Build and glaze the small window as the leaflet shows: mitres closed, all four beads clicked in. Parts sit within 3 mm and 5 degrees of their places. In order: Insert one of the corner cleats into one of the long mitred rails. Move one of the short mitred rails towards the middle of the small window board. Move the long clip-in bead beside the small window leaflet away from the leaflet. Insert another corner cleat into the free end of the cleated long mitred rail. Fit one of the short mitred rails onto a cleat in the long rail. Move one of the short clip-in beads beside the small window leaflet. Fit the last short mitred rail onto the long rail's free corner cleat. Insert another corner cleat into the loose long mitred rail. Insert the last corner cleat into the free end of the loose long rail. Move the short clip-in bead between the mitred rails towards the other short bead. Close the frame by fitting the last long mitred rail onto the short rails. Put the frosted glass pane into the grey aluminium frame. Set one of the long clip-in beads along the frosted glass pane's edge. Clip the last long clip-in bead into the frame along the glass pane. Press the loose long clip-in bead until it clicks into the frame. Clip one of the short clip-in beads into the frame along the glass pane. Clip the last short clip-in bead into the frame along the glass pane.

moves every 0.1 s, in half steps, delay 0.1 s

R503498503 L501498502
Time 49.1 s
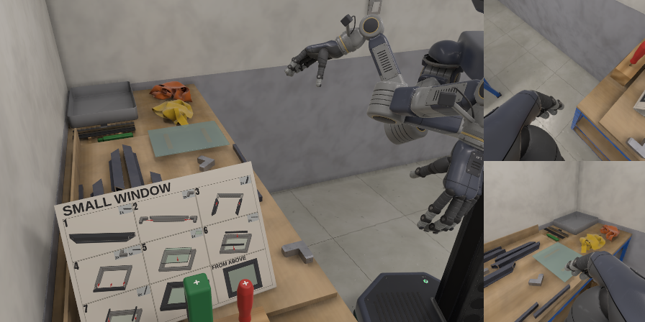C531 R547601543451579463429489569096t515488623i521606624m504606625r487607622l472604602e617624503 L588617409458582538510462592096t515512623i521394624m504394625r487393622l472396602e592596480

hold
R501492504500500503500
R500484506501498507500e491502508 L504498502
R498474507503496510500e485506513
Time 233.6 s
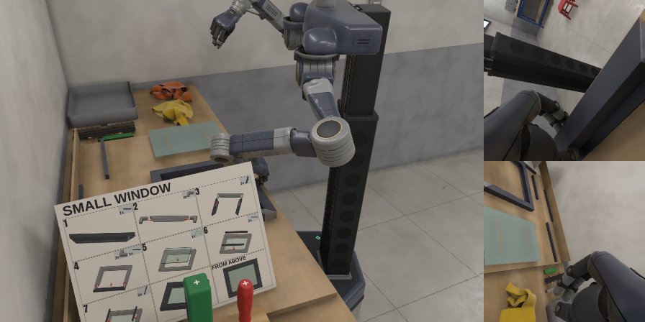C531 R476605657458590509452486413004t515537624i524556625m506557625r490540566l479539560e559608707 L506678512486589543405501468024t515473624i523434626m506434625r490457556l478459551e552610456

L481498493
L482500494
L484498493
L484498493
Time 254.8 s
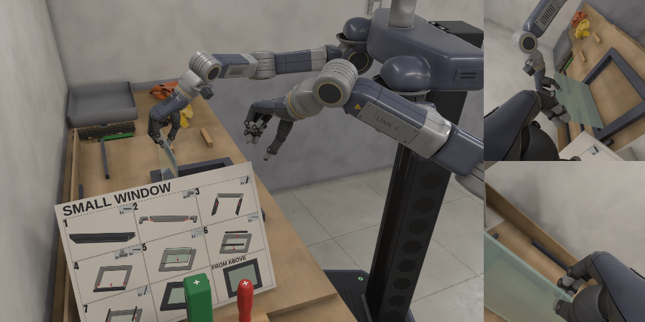C531 R445630494490599496409489461000t516539624i524555625m506554624r490542556l478541551e516600571 L510605441458590493545514412048t515485624i524422625m506421625r490460566l478461559e606589389

R492498499
R498502501498502501500
R509504505498502504500
R519502507498502507500
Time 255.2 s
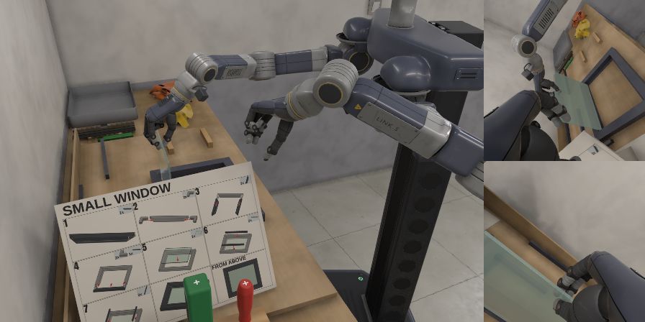C531 R443631493490599496407490464000t516540624i524555625m506554624r490542556l478541551e516600569 L510605441458590493545514412048t515485624i524422625m506421625r490460566l478461559e606589389

R533502511496502511500e505514537
R546506514494504515500e508516550
R554508515494504518500
R556510513494502518500
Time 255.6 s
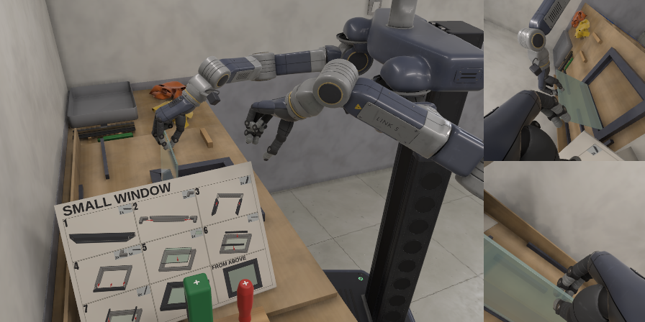C531 R449632494481598493408480466000t516540624i524555625m506554624r490542556l478541551e517603577 L510605441458590493545514412048t515485624i524422625m506421625r490460566l478461559e605589389

R556512513493502519500
R554516512494502521500
R556520513494502521500
R554524515492500522500e527544535
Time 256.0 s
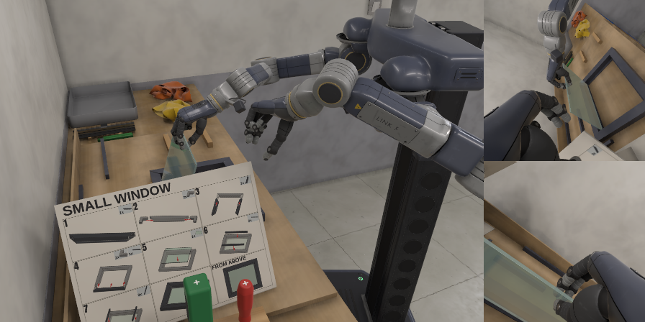C531 R460635497466593489412464469000t515539624i523554625m506554624r490542556l478541551e521611587 L510605441458590493545514412048t515485624i524422625m506421625r490460566l478461559e605589389

R551526517492500522500t502518493i499493498m499491496e531548534
R551530517492500522500e536554530
R551538517492500522500e542558528
R551544517492500522500e547560525
